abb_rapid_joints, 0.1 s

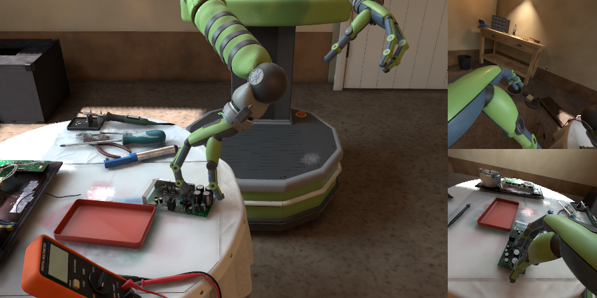R joints -2 102 51 26 -117 89 147, 836 -131 37, 33 -7 -94, -22 -97 0, 55, tips 15 6 146, 23 76 144, 6 76 143. L joints -23 41 -26 131 8 -54 49, 668 176 252, 60 -46 -65, -71 -68 -18, 118, tips 15 27 141, 23 -110 144, 6 -110 144. Torso joints 378. Camera 1600 -34 604, -85 -6 -52, -6 100 -2
T_ROB_R: MoveAbsJ [-1.8,101.6,51.5,25.8,-116.5,89.4,147.2], vmax, fine, tool0;
T_ROB_R: g_MoveTo 55.2;
T_ROB_R: Set_thumb [14.9,5.6,145.8];
T_ROB_R: Set_index [23.3,75.6,143.8];
T_ROB_R: Set_middle [6.1,75.9,143.4];
T_ROB_L: MoveAbsJ [-23.1,41.0,-26.1,130.7,7.9,-53.9,48.8], vmax, fine, tool0;
T_ROB_L: g_MoveTo 118.1;
T_ROB_L: Set_thumb [15.1,27.5,140.9];
T_ROB_L: Set_index [23.2,-110.2,143.8];
T_ROB_L: Set_middle [6.1,-110.3,143.7];
Set_torso [378.2];

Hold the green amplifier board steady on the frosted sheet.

T_ROB_R: MoveAbsJ [-0.1,99.3,51.3,31.4,-116.3,91.3,149.5], vmax, fine, tool0;
T_ROB_R: g_MoveTo 55.0;
T_ROB_R: Set_thumb [15.1,5.9,145.9];
T_ROB_R: Set_index [23.3,75.8,143.8];
T_ROB_R: Set_middle [6.1,76.0,143.3];
